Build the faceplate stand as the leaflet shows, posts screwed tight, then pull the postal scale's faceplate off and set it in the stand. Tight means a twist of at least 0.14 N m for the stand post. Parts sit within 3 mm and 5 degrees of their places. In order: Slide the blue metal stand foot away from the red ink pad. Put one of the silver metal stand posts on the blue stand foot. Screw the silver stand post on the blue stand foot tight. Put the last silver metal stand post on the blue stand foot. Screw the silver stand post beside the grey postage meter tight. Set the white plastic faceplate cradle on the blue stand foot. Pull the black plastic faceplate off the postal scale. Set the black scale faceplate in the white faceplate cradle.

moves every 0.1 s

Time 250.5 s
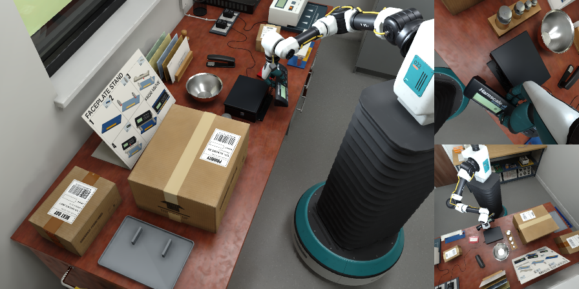C553 R563788556569572504428569509010t515533624i523561625m505554625r490541557l478541551e623730583

R489479550503485494500r500501499l500501499
R489483553500489494500
R489486553498492494500
R490492553495495496500
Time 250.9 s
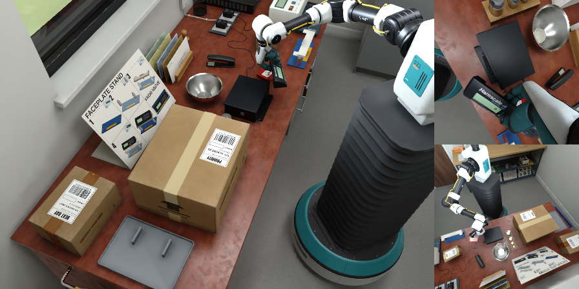C553 R559782578574566514433575498010t515533624i523561625m505554625r490542556l478542551e618719586

R492500552492500498500
R494504545492503500500
R497505532493503501500
R499503519496502501500
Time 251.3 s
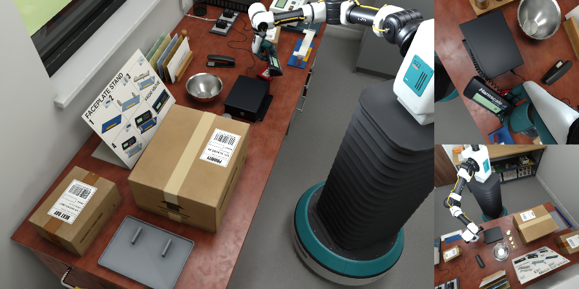C553 R556785595574567504433574492010t515533624i523561625m505554625r490542556l478542551e615721584

hold
R501499500500500500500
R502498499
hold
